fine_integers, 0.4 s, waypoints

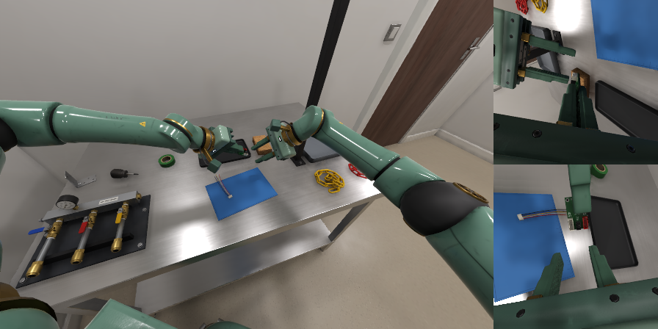R 608 108 909, -5 74 -68, 70 51 50, 38. L 576 164 941, 63 -49 -60, -9 73 -68, 2. Camera 185 22 1282, 68 20 -70, 28 -96 0
60806,10800,90930,-9582,-24085,-10266,3780,57632,16448,94069,-4337,23434,-8829,214

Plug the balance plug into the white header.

55788,12999,89277,-1805,-28602,-8441,3780,57978,19556,94522,-9446,23554,-11693,8
